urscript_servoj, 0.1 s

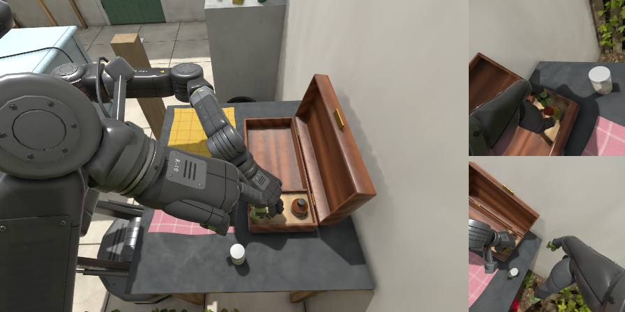R joints 112 41 -53 97 -104 114 -132, 479 -220 356, 0 0 -100, 100 0 0, 96, tips 15 -12 123, 24 104 125, 6 106 125, -10 40 66, -22 38 60. L joints 91 8 -81 79 59 -66 38, 574 -101 72, 5 1 -100, -82 57 -3, 26, tips 15 -26 125, 24 -67 125, 7 -68 126, -10 -41 65, -22 -39 59. Torso joints 230. Base. Camera 518 -359 670, -2 59 -81, 100 -1 -4
servoj([1.9469, 0.7197, -0.9177, 1.6989, -1.8157, 1.9916, -2.3063]) # right
rq_move(0) # right
set_thumb([0.015, -0.012, 0.123]) # right
set_index([0.024, 0.104, 0.125]) # right
set_middle([0.006, 0.106, 0.125]) # right
set_ring([-0.010, 0.040, 0.066]) # right
set_little([-0.022, 0.038, 0.060]) # right
servoj([1.5847, 0.1347, -1.4157, 1.3734, 1.0235, -1.1582, 0.6719]) # left
rq_move(185) # left
set_thumb([0.015, -0.026, 0.125]) # left
set_index([0.024, -0.067, 0.125]) # left
set_middle([0.007, -0.068, 0.126]) # left
set_ring([-0.010, -0.041, 0.065]) # left
set_little([-0.022, -0.039, 0.059]) # left
set_torso([0.230])
set_base([0.000, 0.000, 0.0000])

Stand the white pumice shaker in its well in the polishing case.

servoj([1.9563, 0.7798, -1.0151, 1.7589, -1.7785, 1.8996, -2.2685]) # right
rq_move(40) # right
set_thumb([0.015, 0.000, 0.124]) # right
set_index([0.024, 0.090, 0.126]) # right
set_middle([0.006, 0.094, 0.125]) # right
set_ring([-0.010, 0.041, 0.066]) # right
set_little([-0.021, 0.038, 0.060]) # right
servoj([1.6395, 0.1381, -1.3822, 1.3794, 1.0716, -1.2065, 0.6557]) # left
rq_move(131) # left
set_thumb([0.015, -0.013, 0.125]) # left
set_index([0.024, -0.080, 0.125]) # left
set_middle([0.007, -0.081, 0.126]) # left
set_ring([-0.010, -0.040, 0.066]) # left
set_little([-0.021, -0.039, 0.059]) # left
set_torso([0.228])
set_base([0.000, 0.000, -0.0002])
